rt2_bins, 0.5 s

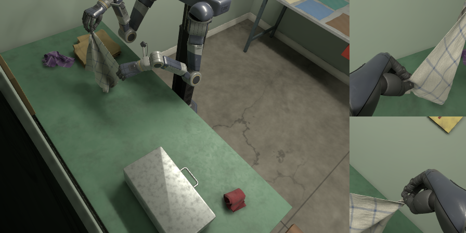R 533 -126 1191, 48 17 -86, 81 28 51, 0, tips 16 50 120, 23 55 124, 3 56 124, -13 52 122, -28 54 110. L 500 78 1034, 16 -56 -81, -96 12 -27, 0, tips 14 -42 125, 21 -50 126, 4 -49 125, -13 -47 122, -28 -49 109. Base. Camera 992 990 2041, -44 -40 -80, -77 64 10

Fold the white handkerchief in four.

0 123 129 123 126 133 126 255 128 128 128 128 128 128 128 128 128 128 128 128 128 128 128 131 146 152 153 114 128 255 128 128 128 128 128 128 128 128 128 128 128 128 128 128 128 128 128 128
